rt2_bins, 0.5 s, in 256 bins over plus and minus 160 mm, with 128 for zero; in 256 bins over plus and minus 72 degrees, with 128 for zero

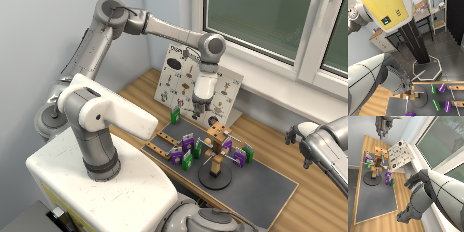R 568 -244 352, 0 0 -100, 64 77 0, 82, tips 11 2 134, 26 99 135, 7 100 135, -11 43 71. L 530 108 357, 4 7 -100, 89 45 7, 2, tips 16 -38 134, 17 -63 136, 7 -49 68, -11 -46 60. Base. Camera -141 -380 1192, 51 47 -72, 63 -77 -5

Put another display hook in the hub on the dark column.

0 128 128 128 128 128 128 55 128 128 128 128 128 128 128 128 128 128 128 128 120 88 133 128 125 188 255 128 128 128 128 128 128 128 128 128 128 128 128 128 128 128
